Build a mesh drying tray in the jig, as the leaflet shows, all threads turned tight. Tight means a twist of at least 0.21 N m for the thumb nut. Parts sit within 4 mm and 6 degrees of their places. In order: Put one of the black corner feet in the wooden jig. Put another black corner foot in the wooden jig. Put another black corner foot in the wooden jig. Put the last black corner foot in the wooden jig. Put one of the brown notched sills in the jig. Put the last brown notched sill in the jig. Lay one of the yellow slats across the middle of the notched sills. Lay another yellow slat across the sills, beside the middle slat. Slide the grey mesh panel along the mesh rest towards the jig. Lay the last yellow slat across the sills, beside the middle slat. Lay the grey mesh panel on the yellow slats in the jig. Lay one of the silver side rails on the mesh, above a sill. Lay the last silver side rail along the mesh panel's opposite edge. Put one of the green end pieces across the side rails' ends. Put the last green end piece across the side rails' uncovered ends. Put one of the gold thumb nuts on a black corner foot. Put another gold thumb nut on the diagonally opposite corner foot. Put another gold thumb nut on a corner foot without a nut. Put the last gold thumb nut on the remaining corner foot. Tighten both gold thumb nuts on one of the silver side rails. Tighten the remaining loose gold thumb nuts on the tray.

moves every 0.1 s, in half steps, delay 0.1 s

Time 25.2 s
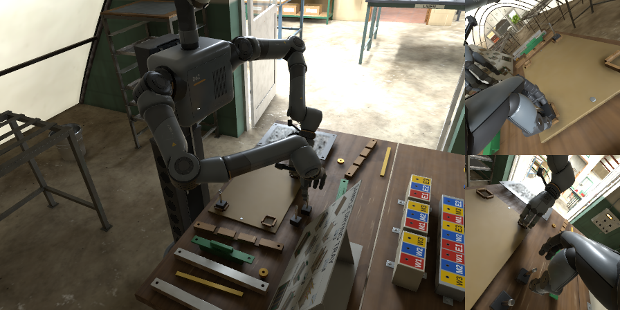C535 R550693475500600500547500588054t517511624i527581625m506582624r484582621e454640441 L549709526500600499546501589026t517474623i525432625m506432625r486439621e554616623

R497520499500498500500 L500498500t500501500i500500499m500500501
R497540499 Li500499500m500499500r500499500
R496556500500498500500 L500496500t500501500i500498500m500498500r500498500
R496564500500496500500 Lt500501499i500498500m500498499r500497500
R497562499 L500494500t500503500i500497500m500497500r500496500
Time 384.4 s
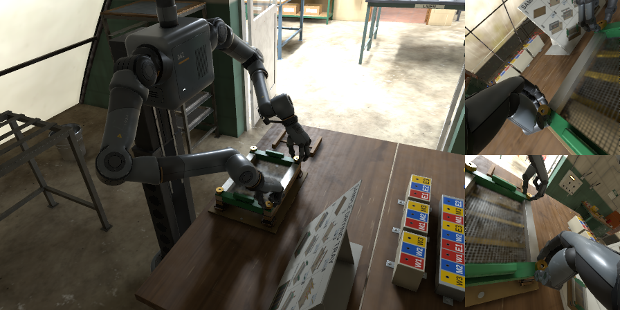C535 R514695462499600500589501545018t515530623i525565624m506565624r487542557e410625429 L548693526500600500441500581018t518470623i525434624m506435624r487458557e509627631

R501500497499534498500 L499500498500532500500t501474490m500512495
R501500497499526498500 L499500498500526500500t500473489i499515495
hold
R502500495498504501500t510529489 Lt499473489
hold
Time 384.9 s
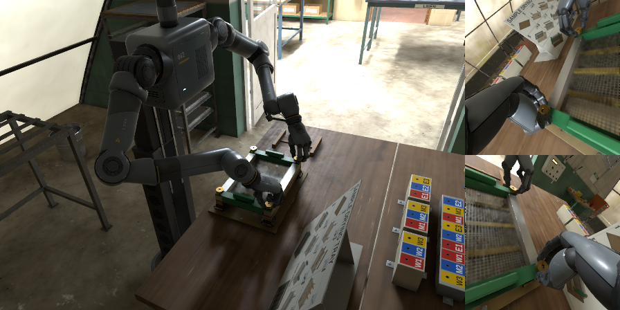C535 R514695463500600500596500526018t512530622i525563624m506565624r486543557e405631435 L549693527500600500458500591018t520469623i525434624m506436623r486457556e515620631

hold
R500500496500508500500
R500500496500516500500t511529488 Lt498473489
R500500496500518500500
R500500496498516501500
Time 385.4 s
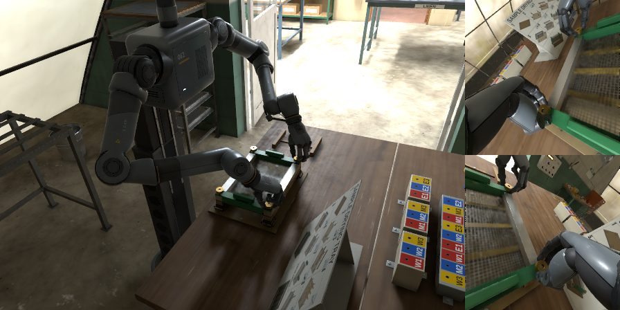C535 R514695463500600500598500519018t513530623i525564624m506565624r486543557e405633437 L549693527500600500458500591018t520469623i525434624m506436623r486457556e515620631

R500500496498512501500
hold
Lt497473489
Rt511529488
hold
R500500496500510500500
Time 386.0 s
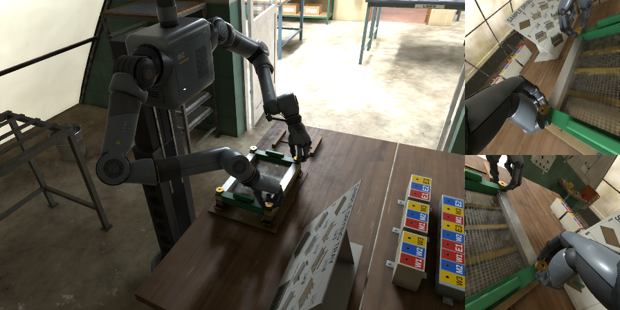C535 R514694463499600500599501514018t514530623i525564624m506565624r486543557e404635439 L549693527500600500457500590018t519469623i525434624m506436623r486457556e515620631

R500500496500516500500
hold
Rt511530488 Lt497473489
hold
hold
